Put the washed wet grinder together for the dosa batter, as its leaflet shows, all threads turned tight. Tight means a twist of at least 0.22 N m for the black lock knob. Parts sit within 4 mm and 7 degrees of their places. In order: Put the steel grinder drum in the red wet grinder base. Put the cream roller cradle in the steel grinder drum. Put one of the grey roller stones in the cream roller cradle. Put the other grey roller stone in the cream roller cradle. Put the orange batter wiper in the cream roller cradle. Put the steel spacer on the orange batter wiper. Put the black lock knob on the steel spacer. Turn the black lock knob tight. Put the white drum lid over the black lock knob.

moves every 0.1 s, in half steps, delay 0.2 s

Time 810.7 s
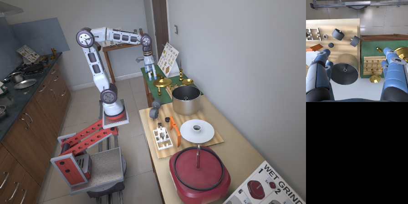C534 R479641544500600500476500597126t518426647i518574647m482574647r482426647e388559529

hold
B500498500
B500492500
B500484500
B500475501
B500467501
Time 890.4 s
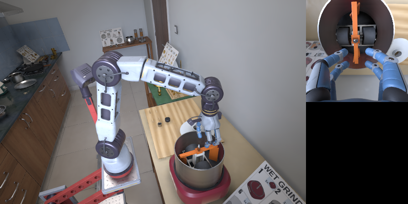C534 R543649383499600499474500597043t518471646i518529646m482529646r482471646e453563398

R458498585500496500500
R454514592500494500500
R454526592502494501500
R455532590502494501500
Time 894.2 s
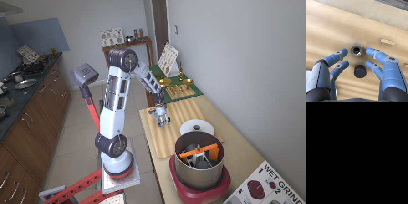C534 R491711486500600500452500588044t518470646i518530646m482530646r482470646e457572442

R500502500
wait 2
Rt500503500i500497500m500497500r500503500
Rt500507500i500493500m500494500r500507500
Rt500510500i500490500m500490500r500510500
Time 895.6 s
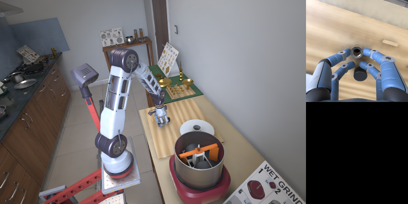C534 R491713486500600500452500588026t518479646i518521646m482514644r482487644e458572443

R500494500
R501484498
R504466491
R508448479498498501500
R515432465498496501500
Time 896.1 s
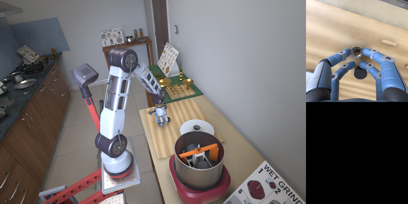C534 R491711485500600500452500588026t518479646i518521646m482513643r482488644e457572442

R522420454500496500500
R524416445500496500500
R526418438500496500500
R529422433498494501500
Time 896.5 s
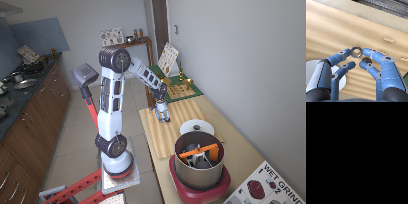C534 R495695477500600500450500586026t518479646i518521646m482513643r482488644e451566430

R532424430498494501500
R533428428498494501500
R534430424498494499500
R535436421498494499500
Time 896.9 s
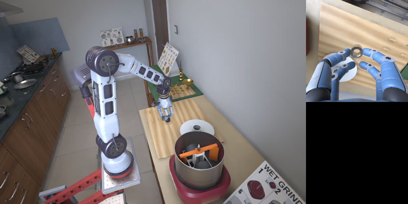C534 R501678463500600500446500584026t518479646i518521646m482513643r482488644e442561416

R535438419498494501500
R537442419498494501500
R538444416498494499500
R540448414498494499500
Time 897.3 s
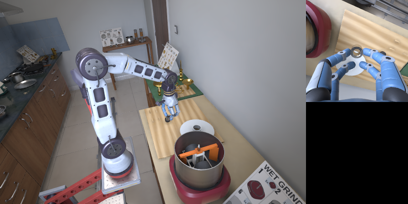C534 R508664445500600500442500581026t518479646i518521646m482513643r482488644e434559407

R539452412498494501500
R541456411498494501500
R541458411498494499500
R542460409498494499500
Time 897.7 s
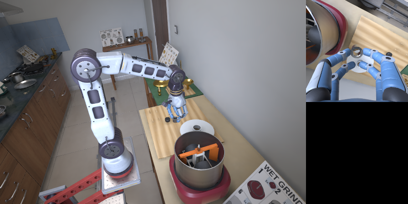C534 R517653426500600500438500579026t518479646i518521646m482513643r482488644e430559404

R542466407498494501500
R543472404498494501500
R543476404
R542484409498496501500
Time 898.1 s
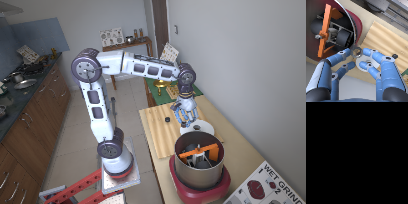C534 R526645406500600500435500576026t518479646i518521646m482513643r482488644e433559403

R538494416498496499500
R532510430499496498500
R521524450
R513528471498498501500
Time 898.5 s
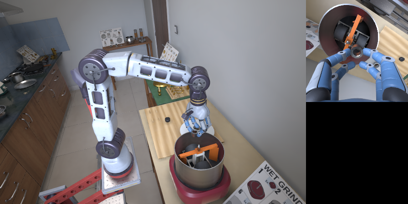C534 R534642387501600500432500574026t518479646i518521646m482513643r482488644e441560401

R505522488
R501514498
R500506500
hold
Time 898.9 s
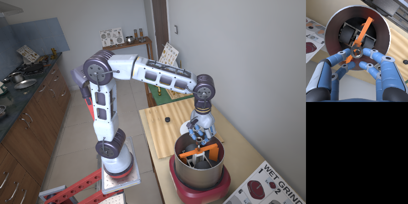C534 R537647382500600500431500573026t518479646i518521646m482513643r482488644e446561399

hold
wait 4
R501508502
R501516502
R500520500
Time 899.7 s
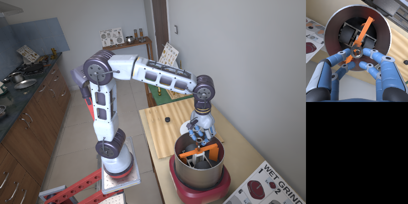C534 R537648382501600500431501573026t518479646i518521646m482513643r482488644e446561399

R500522500
R500524500
R500524500
R500522500
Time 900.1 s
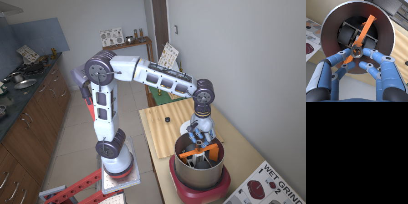C534 R537652382501600500431501573026t518479646i518521646m482513643r482488644e447561399

R500520500
R500516500
R500512500
hold
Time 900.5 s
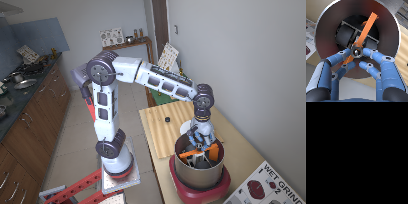C534 R537657382500600500431501573026t518479646i518521646m482513643r482488644e449562398

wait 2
Rt500504499i500496499
Rt500499500i500499500
Ri500501500m500501500r500499500
Rt500499500
